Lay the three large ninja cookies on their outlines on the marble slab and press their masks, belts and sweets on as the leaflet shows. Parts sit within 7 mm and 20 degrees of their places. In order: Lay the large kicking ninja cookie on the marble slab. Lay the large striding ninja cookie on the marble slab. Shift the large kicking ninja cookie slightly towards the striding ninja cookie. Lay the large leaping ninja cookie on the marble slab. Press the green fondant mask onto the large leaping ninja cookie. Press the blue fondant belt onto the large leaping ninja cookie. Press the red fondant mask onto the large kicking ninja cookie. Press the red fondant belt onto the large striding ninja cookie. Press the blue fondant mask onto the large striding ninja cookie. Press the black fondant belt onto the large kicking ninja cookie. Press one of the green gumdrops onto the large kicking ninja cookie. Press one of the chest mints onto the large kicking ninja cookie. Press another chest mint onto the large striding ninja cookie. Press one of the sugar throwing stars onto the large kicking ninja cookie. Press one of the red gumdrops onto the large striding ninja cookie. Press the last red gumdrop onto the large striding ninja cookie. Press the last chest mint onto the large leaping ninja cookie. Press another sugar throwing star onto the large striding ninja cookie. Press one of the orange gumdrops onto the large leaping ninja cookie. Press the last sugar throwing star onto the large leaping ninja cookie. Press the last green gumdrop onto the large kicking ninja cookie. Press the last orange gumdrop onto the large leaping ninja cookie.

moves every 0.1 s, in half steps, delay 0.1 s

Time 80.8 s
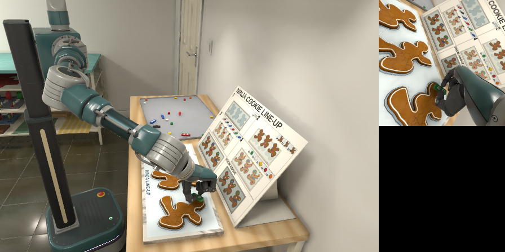C527 R516628383515598486568500573003t518533607i519558608m506545565r490542558l478541552e424556404

hold
hold
R498498505
R496498506
R496498506
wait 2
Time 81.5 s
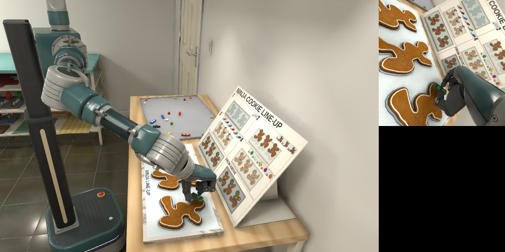C527 R515628383515598486568500573003t518533607i519558608m506545565r490542558l478541552e423556404

R500506504
R503514505
R503520505
R500518504
R498512505
